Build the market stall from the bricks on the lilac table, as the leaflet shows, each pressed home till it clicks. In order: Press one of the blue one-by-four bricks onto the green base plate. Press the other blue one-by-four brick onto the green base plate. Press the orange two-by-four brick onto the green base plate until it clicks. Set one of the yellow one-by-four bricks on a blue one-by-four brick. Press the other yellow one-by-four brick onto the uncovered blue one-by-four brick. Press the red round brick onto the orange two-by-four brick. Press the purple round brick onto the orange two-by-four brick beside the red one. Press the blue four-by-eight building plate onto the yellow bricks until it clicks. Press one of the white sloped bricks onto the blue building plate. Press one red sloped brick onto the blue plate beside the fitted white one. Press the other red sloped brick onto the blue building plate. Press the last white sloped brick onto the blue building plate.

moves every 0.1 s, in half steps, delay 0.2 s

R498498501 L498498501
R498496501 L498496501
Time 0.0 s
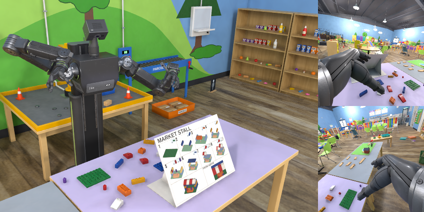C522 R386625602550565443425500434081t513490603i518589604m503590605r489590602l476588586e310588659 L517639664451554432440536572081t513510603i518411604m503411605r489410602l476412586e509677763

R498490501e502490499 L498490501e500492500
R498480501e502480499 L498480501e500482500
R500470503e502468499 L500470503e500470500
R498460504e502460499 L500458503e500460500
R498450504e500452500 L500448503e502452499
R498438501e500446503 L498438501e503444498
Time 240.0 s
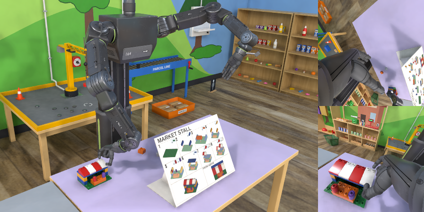C522 R440703560456586472435491575033t513509592i513572594m505537554r492534549l483529550e441605559 L596611633443560444499431427081t513510603i518411604m503410605r489410602l476412586e579540698

R523516466t499500500m500500505r500500502l500501500e539520524
R513530481l500501500e535532531
R504536492r500500502e525538534
R500536500m500500501
R498530501r500500502
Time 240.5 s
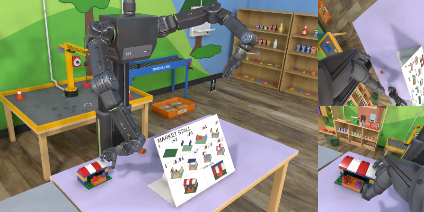C522 R444704553456585473435490576034t513507593i513572594m505536562r492534553l482532550e446606561 L596611632443560444499431427081t513510603i518411604m503410605r489410602l476412586e579540697

R496528501i498501502
R496524501i497502503
R496518501i497503504
R498506497i496503504
R500494493
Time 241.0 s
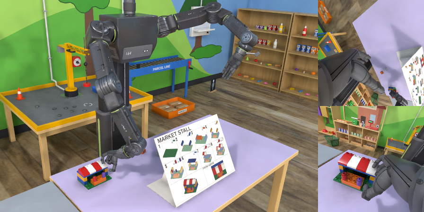C522 R445707553454585474435488575033t513507593i516570591m505536562r492533555l482532550e449611566 L596611633442560444499431428081t513510603i518411604m503410605r489410602l476412586e579540697

R501496492i495503504
R504502492i495503503
R502512496i496502502
R500520500i496501502
R497526500i496500502
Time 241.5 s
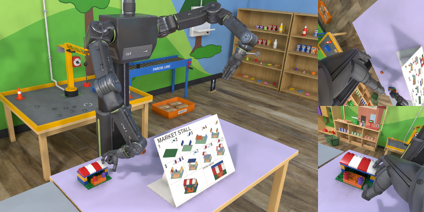C522 R445706552455585473435489575035t513507593i513573594m505536562r492533555l482532550e448610564 L596611632443560444499431427081t513510603i518411604m503410605r489410602l476412586e579540697

R497528500
R496528501i496500503
R494522499
R498510497i495502504
R496502498500500500500t500501499i495501503e501500502
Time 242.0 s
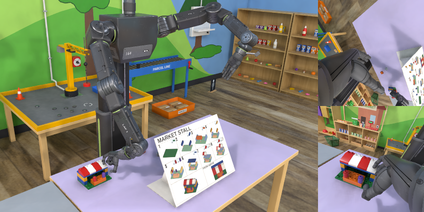C522 R446707552454585474435488575034t513507593i514571592m505536562r492533555l482532550e450612568 L596611633442560444499431428081t513510603i518411604m503410605r489410602l476412586e579540697

R496502498i495501503e502502503
Re501504504
Re496506505
Ri496501501e494506505
Re494508505
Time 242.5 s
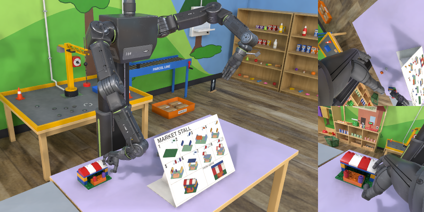C522 R446707552454585475435486575033t513508592i512571594m505536562r492533555l482532550e451612567 L596611632443560444499431427081t513510603i518411604m503410605r489410602l476412586e579540697

Re494508505
R497502500t500496505i496508506
R497498500i496509506
R493482500i496510506e500470476
R485460503498498497500t500498502i497510503e485444452
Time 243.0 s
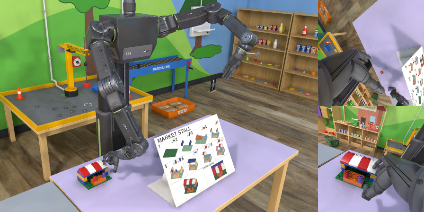C522 R446706552454585475435487575035t513506594i512571596m505536562r492533555l482532550e451611567 L596611633443560444499431427081t513510603i518411604m503410605r489410602l476412586e579540697

R468432511493496493500e462408424
R443410524487492489500i502497499e434382412
R419400539484488485500i503495498e413372417
R403396550483486483500e389384435
R407406552484488482500i501498499e382408457
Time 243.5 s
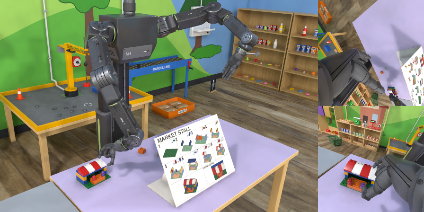C522 R441696553458585469432493573042t513503598i511579600m505536562r492533555l482532550e446598556 L596611632442560444499431427081t513510603i518411604m503410605r489410602l476412586e579540698

R423424543485490483500
R446448531491492487500
R471470518
hold
hold
